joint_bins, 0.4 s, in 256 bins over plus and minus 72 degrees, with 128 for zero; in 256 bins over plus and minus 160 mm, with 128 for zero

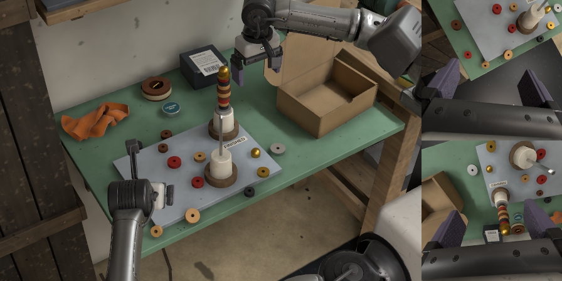R joints 110 1 -97 51 -70 98 -127, 620 22 1104, -1 0 -100, 3 100 0, 94. L joints 92 87 -86 118 -82 50 -7, 484 395 1018, 57 -42 -71, -59 -81 0, 94. Torso joints 487. Base. Camera -318 708 1989, 62 -37 -69, -52 -85 -1

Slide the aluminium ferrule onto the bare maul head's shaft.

119 135 127 135 135 123 168 184 128 128 128 128 128 128 128 255 128 128 128 128
